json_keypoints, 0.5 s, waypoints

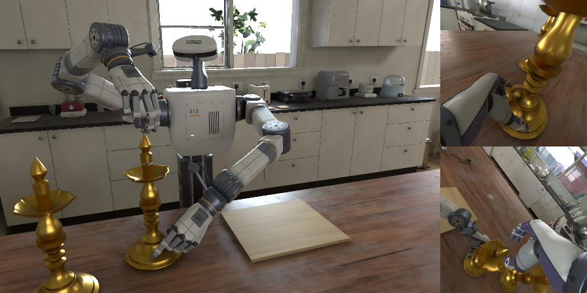R 609 -268 350, 0 0 -100, 90 43 0, 44, tips 15 18 125, 23 76 125, 6 76 125, -10 40 66, -22 39 60. L 622 -245 38, -34 -65 -68, -89 46 0, 64, tips 15 8 124, 15 -100 126, 7 -43 74, -10 -40 66, -21 -39 60. Base. Camera 1337 -302 505, -92 28 -29, 29 96 -2
{"right": {"points": [608.3, -267.6, 470.4, 579.9, -281.5, 350.4, 637.1, -253.9, 350.5], "thumb": [15.3, 17.6, 124.7], "index": [23.4, 76.3, 125.1], "middle": [6.0, 76.0, 125.4], "ring": [-10.0, 40.2, 66.1], "little": [-21.7, 39.4, 59.7]}, "left": {"points": [662.5, -167.0, 120.2, 584.4, -225.2, 38.4, 659.1, -264.2, 38.3], "thumb": [15.1, 7.7, 124.3], "index": [14.8, -99.8, 125.6], "middle": [6.6, -43.2, 74.0], "ring": [-10.0, -39.8, 66.1], "little": [-21.3, -38.6, 59.9]}, "base": [0.0, 0.0, 0.000]}

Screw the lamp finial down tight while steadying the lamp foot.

{"right": {"points": [608.3, -267.5, 470.3, 579.7, -281.5, 350.2, 637.4, -253.7, 350.3], "thumb": [15.4, 17.3, 124.7], "index": [23.4, 76.5, 125.1], "middle": [6.0, 76.2, 125.4], "ring": [-10.1, 40.9, 66.0], "little": [-21.2, 39.6, 59.0]}, "left": {"points": [662.3, -167.6, 104.6, 584.3, -225.7, 22.7, 658.8, -264.7, 22.7], "thumb": [15.2, 7.5, 124.2], "index": [14.8, -101.1, 125.5], "middle": [6.6, -43.5, 73.3], "ring": [-10.1, -40.2, 65.5], "little": [-21.1, -38.6, 60.0]}}
